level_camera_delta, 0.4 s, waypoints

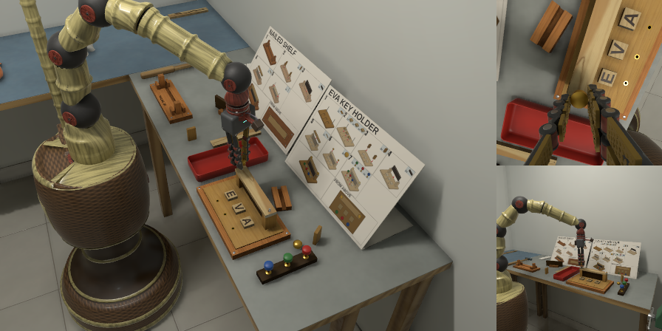R -24 935 1052, 3 100 -1, -71 2 -71, 24. Base. Camera 1073, 0 68 74, 100 0 0

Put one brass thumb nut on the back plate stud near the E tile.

R503507502502500505476 B500500500
